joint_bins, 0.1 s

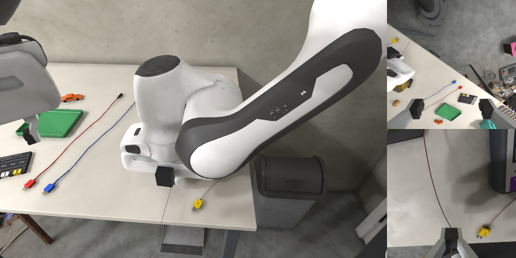R joints 21 21 25 113 -12 49 -86, 493 68 40, 0 0 -100, -66 -75 0, 0. L joints 4 -21 3 126 1 75 6, 503 306 269, 0 0 -100, 0 100 0, 80. Camera 193 193 472, 64 -40 -66, -54 -84 -2

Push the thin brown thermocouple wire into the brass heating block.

130 122 127 126 123 134 132 0 128 128 128 128 128 128 128 255
